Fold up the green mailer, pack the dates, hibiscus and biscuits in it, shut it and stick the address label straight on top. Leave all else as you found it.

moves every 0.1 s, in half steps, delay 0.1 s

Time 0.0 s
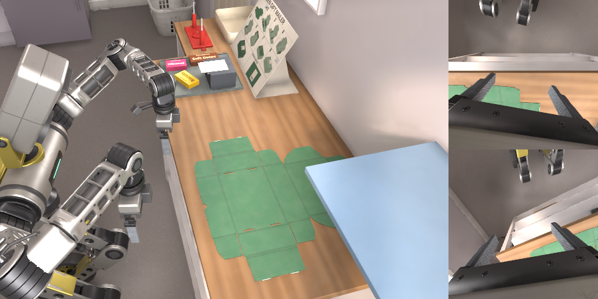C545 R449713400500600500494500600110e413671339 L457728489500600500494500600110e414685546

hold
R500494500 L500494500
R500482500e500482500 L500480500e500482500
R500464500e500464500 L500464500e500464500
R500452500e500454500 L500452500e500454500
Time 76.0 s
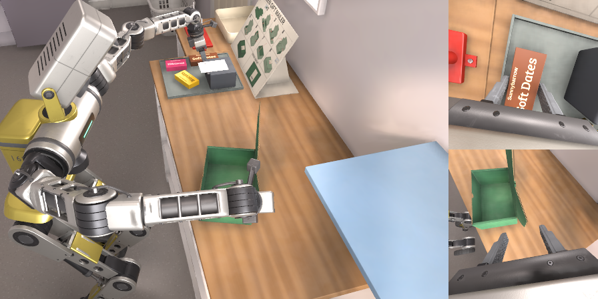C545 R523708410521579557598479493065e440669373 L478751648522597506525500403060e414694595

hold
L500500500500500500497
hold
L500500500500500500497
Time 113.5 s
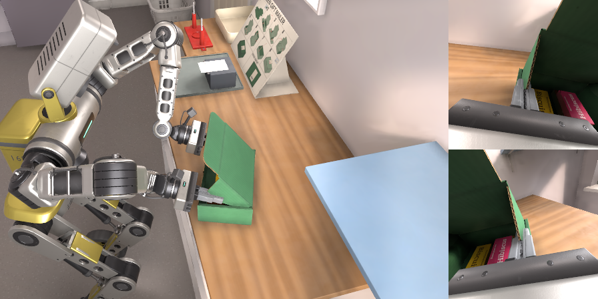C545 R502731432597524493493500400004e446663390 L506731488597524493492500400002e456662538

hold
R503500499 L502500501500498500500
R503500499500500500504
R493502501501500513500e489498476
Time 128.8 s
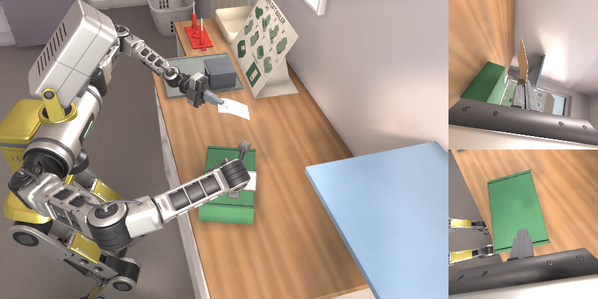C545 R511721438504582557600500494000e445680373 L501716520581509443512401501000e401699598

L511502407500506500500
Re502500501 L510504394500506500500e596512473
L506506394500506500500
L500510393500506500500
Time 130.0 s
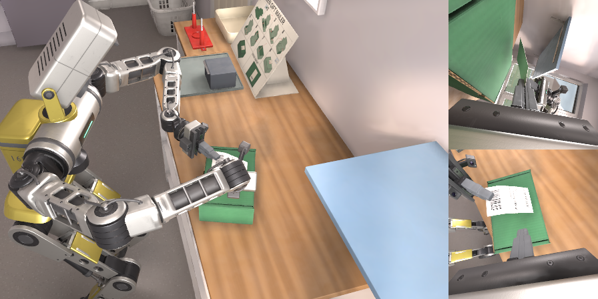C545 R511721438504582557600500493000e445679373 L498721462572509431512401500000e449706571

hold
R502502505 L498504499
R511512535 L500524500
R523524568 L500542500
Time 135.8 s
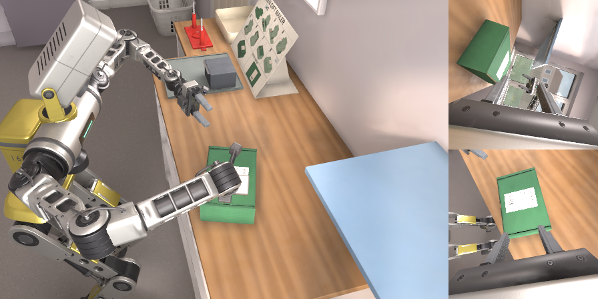C545 R505714428504582557600500494060e438677366 L490714502559509420512401497060e406702597

done
